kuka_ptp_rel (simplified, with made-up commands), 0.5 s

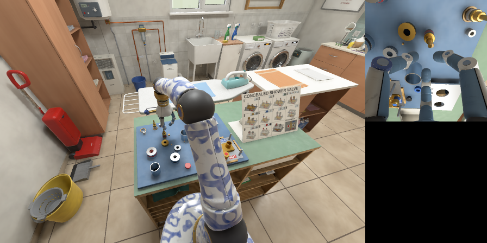R joints -6 36 5 76 -3 69 38, 591 82 130, -1 -1 -100, 89 -45 0, 28, tips 0 -22 146, 19 11 147, -19 11 147. Torso joints 506. Base. Camera 20 131 686, 71 -18 -68, -25 -97 0

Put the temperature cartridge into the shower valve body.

PTP_REL {A1 -1.32, A2 1.86, A3 0.46, A4 -2.11, A5 -0.50, A6 0.10, A7 -0.12}
GRIP(28.8)
